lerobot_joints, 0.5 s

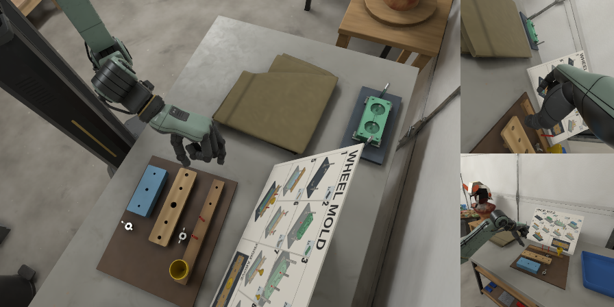R joints 91 1 128 22 -83 -59, 146 -491 89, -18 -45 -87, 83 -54 12, 45, tips 20 12 149, 19 100 150, 8 53 89, -13 49 80. Torso joints 588. Base. Camera 120 -783 714, 13 39 -91, 85 -52 -10
{"j1.pos": 91.0, "j2.pos": 1.2, "j3.pos": 128.5, "j4.pos": 21.9, "j5.pos": -82.9, "j6.pos": -59.1, "grip.pos": 39, "thumb_x.pos": 19.5, "thumb_y.pos": 12.3, "thumb_z.pos": 148.8, "index_x.pos": 19.4, "index_y.pos": 99.8, "index_z.pos": 150.0, "middle_x.pos": 8.2, "middle_y.pos": 53.0, "middle_z.pos": 89.2, "ring_x.pos": -13.5, "ring_y.pos": 48.6, "ring_z.pos": 79.6, "t1.pos": 587.7, "forward.pos": 0.0, "left.pos": 0.0, "turn_left.pos": 0.0}

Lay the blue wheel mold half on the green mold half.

{"j1.pos": 103.9, "j2.pos": 0.4, "j3.pos": 130.9, "j4.pos": 19.8, "j5.pos": -89.3, "j6.pos": -58.5, "grip.pos": 39, "thumb_x.pos": 19.5, "thumb_y.pos": 12.4, "thumb_z.pos": 148.8, "index_x.pos": 19.8, "index_y.pos": 99.7, "index_z.pos": 150.1, "middle_x.pos": 8.2, "middle_y.pos": 53.0, "middle_z.pos": 89.2, "ring_x.pos": -13.4, "ring_y.pos": 48.6, "ring_z.pos": 79.7, "t1.pos": 587.7, "forward.pos": 0.2, "left.pos": 0.0, "turn_left.pos": 0.0}
